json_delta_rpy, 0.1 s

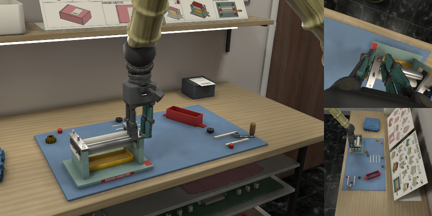R 436 -682 126, 0 0 -100, 97 23 0, 30. Base. Camera 653 220 562, -28 -89 -37, -96 29 3

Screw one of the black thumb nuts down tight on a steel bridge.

{"arm": {"position": {"x": 0.2, "y": -0.8, "z": 11.1}}}
